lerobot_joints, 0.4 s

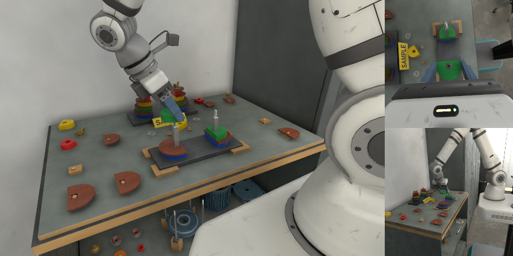R joints -26 22 120 -31 57 -39, 450 87 147, -2 -49 -87, -100 5 0, 59. Torso joints 507. Base. Camera -33 296 372, 78 -42 -46, -48 -88 -1
{"j1.pos": -26.5, "j2.pos": 22.3, "j3.pos": 120.3, "j4.pos": -31.0, "j5.pos": 57.1, "j6.pos": -39.2, "grip.pos": 54, "t1.pos": 506.6, "forward.pos": 0.0, "left.pos": 0.0, "turn_left.pos": 0.0}

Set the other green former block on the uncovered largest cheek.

{"j1.pos": -26.4, "j2.pos": 25.4, "j3.pos": 121.2, "j4.pos": -32.5, "j5.pos": 53.6, "j6.pos": -36.6, "grip.pos": 45, "t1.pos": 506.6, "forward.pos": 0.1, "left.pos": 0.0, "turn_left.pos": 0.0}
